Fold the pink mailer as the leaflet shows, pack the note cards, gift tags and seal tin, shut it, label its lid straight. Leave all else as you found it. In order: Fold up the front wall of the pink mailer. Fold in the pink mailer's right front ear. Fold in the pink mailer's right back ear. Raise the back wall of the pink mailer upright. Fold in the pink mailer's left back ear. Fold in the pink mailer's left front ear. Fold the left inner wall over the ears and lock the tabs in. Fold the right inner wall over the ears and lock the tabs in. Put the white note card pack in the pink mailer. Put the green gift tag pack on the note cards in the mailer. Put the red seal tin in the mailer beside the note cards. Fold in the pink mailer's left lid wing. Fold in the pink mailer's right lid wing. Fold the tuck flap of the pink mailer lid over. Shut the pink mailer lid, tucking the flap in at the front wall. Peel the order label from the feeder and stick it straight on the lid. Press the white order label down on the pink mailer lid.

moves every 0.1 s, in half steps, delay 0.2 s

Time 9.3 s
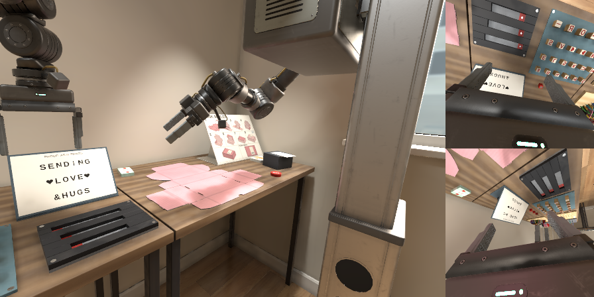C511 R465523398429568482539517409110e537493474 L408528361500600500434500425110e420434307

R679616558527460443500e456434526
R666600601535472443500e461436521
R641576626539482446500e466442516
R618552630539490455500e471448511
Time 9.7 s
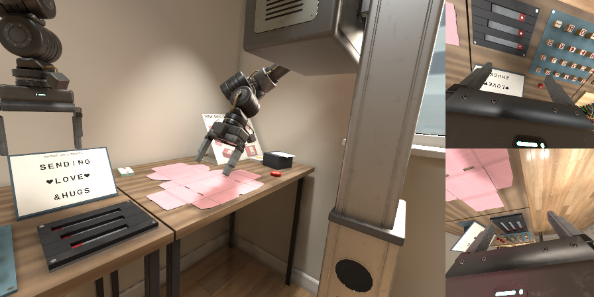C511 R499545394463588469573507432110e529480480 L408528361500600500434500425110e420434307

R589532617535496466500e477458508
R565518594528500475500e482468503
R539508560520500484500
R517502528511500492500
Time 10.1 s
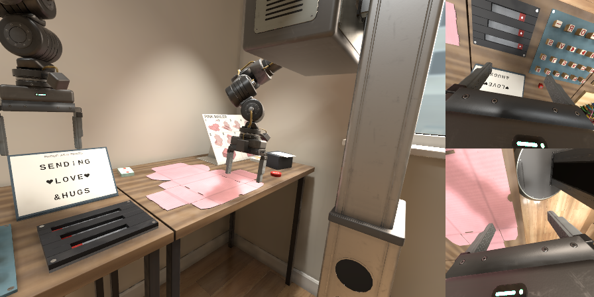C511 R523557419493599491579500439110e524471484 L408528361500600500434500425110e420434307

R505500507
R500500500
hold
hold
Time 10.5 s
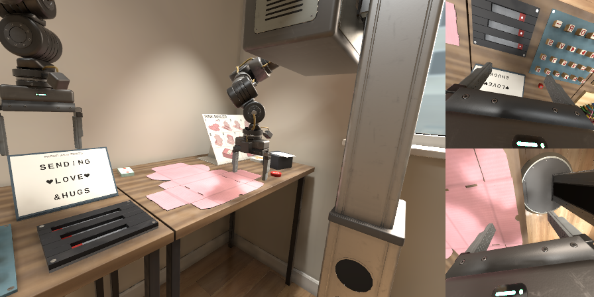C511 R528558427500600500579500439110e522468484 L408528361500600500434500425110e420434307

R506500499500500500460 L532510533505514495460
R511502496500502500460 L562522564511530492460
R511508496500502500460 L581528583512538490460
R508512499500502498460 L582528585515540491460
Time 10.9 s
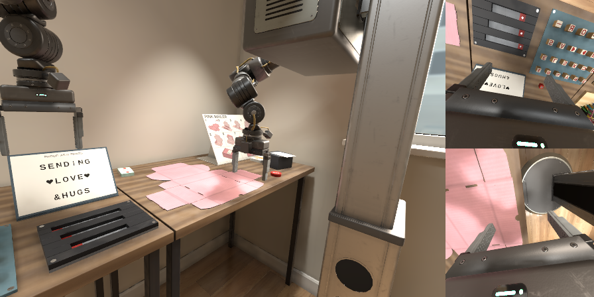C511 R528558427500600500579500439108e522468484 L409529362501600501432502427110e419434308

R504514499500502498460 L582526587515538491460e489526555
R502514500500502500460 L584528585517538491460e491526554
R502516500500502500460 L583526583517538493500
R502516500500502500463 L581528581517538493500
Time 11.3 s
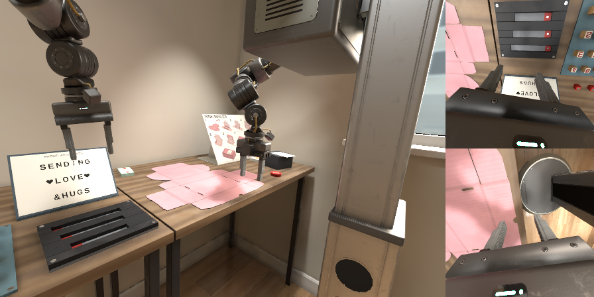C511 R529560426501600500578500438051e523470483 L425535379509599509416512448060e417440318

R502516500 L581526583519538495500
R502514500498502500500 L581526581519538495500
R500514500 L581526581520536497500e507540562
R500514500500502500500 L581526581522536496500e509538563
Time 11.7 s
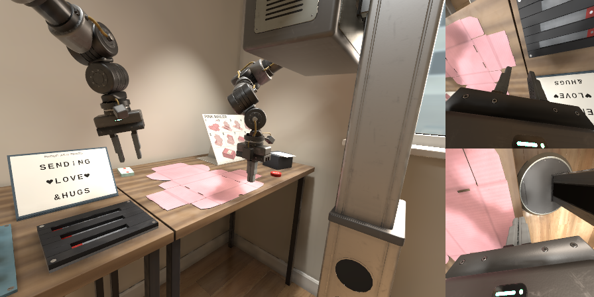C511 R530563426500600500578500437000e525473483 L441540396517597517406521473034e416447330

R500516500500502500500 L581526581522536498500e513540565
R502516500 L581526579522536498500e517544562
R500514500500502500500 L581526579522536500500e521546563
R500512500500502500500 L581526579524534500500e525546563
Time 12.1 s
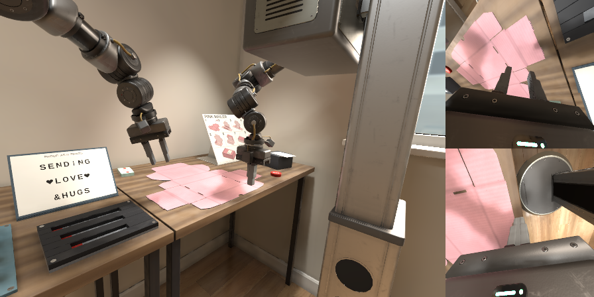C511 R530566426501600500577499436000e526475483 L457545412524594526403525501034e418455343

R500508500 L581526579524534500500e529544562
R500508500500502500500 L581528579525534502500e535546561
R500508500 L579530580527534501500e539548560
R500508500500502500500 L578538578527532503500e542550558
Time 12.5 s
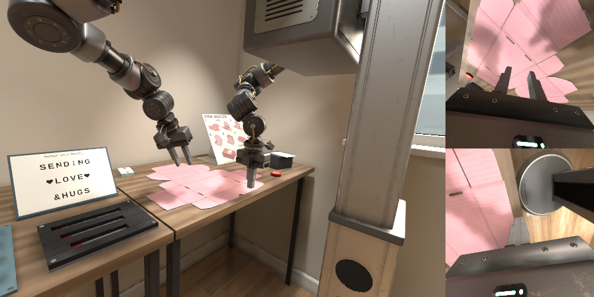C511 R530568426501600500576499435000e527476483 L473551428532589533407523528034e423464356

R502506498500502500500 L571552569527532503500e547554551
R500506498500504500500 L563564560527530505500e552556542
R500508498 L548570544529530505500e549554526
R500508500 L533566529527528505500
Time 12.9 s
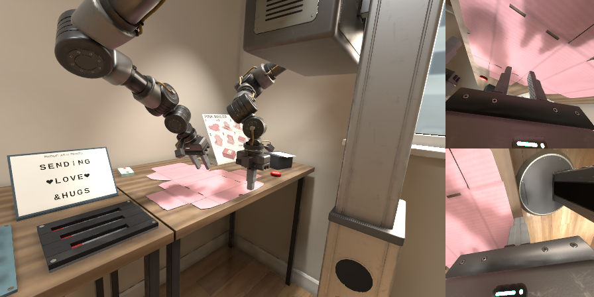C511 R530570426501600500575499434000e528477483 L488558444538583540416513552034e431474368

R500508500500502500500 L514550512519518503500
R500508500 L505532503
R500508500 L498520498
R500506500500502500500 L500516498
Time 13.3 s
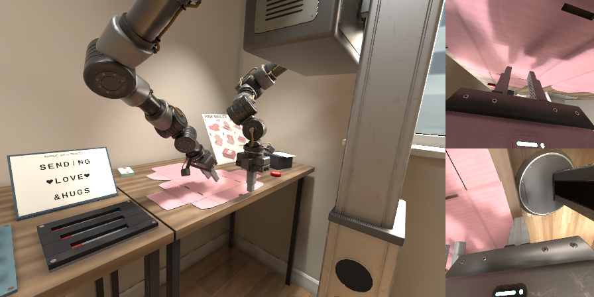C511 R530572426501600500574499433000e529478483 L496571451544577546427501568034e440483372

R500504500 L498516498
L498520498
L498520498498500502500
hold
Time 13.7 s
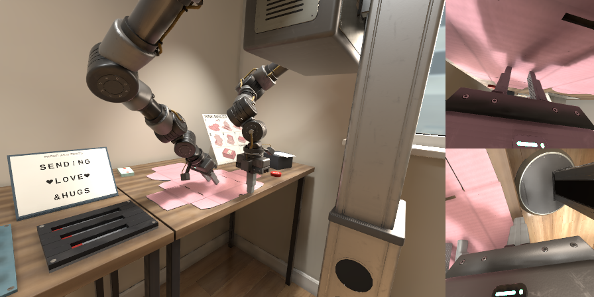C511 R530573426501600500573499432000e529479483 L496573451544576548427500568034e441485372

hold
hold
hold
R497500505
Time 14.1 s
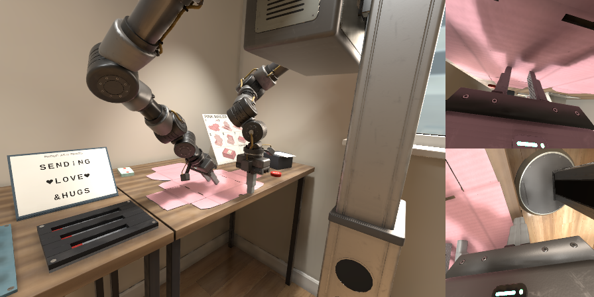C511 R530573426501600500573499432000e529479483 L496573451545575548427500568034e441485372

hold
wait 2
R498506502
R496514503
R497516505
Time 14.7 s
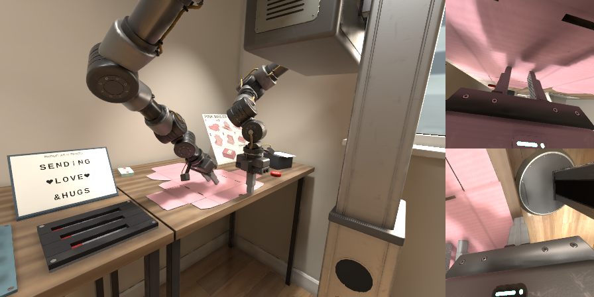C511 R530573426501600500573499432000e529479483 L496573451545575548427500568034e441485372

R497512505
R495506507
R493504507
R492502510
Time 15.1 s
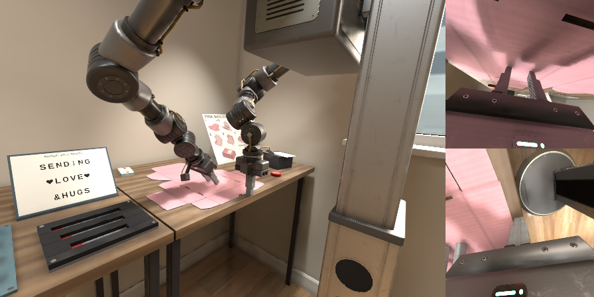C511 R529575426501600500573499432000e530480483 L496573451545575548427500568034e441485372

R492500510
R492496510
R493492507
R492486510500500502500
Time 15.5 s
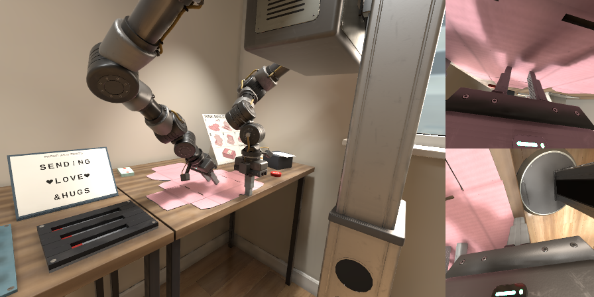C511 R528576427501600500573499432000e531480484 L496573451545575548427500568034e441485372

R492484510
R490482510
R490480512
R486476513e485476505
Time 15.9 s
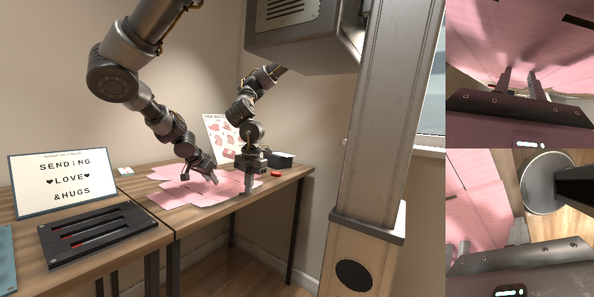C511 R528573427501600499573499432000e530479485 L496573451544575548427500568034e441485372

R484476515
R481474518 L502522498
R479474518
R477478522
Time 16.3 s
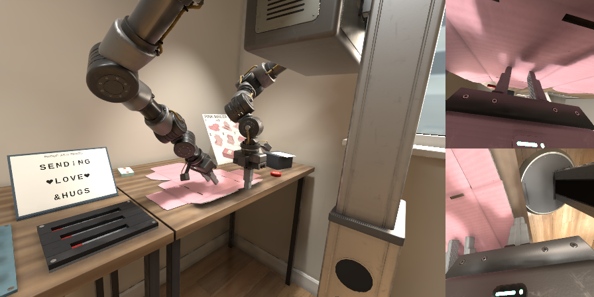C511 R527569428501600499573498432000e528475486 L495573451544576548427499568034e441485372

R474480525501500504500
R467480532490500512500
R458480540481502521500
R451484547485502521500
